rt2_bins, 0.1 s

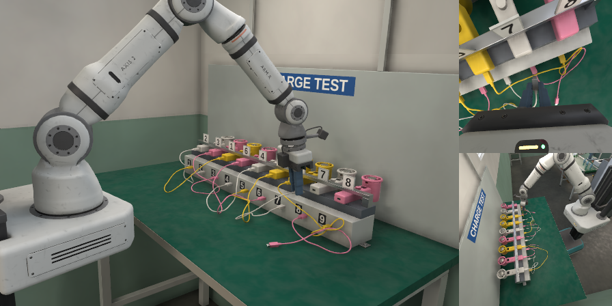R 578 -272 126, 14 -7 -99, -46 -89 0, 11. Base. Camera -308 -822 472, 72 66 -23, 68 -73 2

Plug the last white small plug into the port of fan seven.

0 134 126 127 128 129 141 255 128 128 128
